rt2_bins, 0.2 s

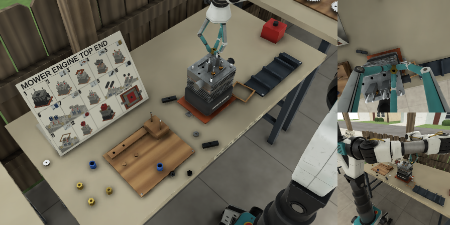R 529 -302 212, 0 0 -100, -78 -63 0, 13, tips 0 -13 199, 11 6 199, -12 7 199. Base. Camera 55 532 1024, 40 -47 -79, -77 -64 0

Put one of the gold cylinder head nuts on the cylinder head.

0 128 128 124 128 128 128 255 128 128 128 128 128 128 128 128 128 128 128 128
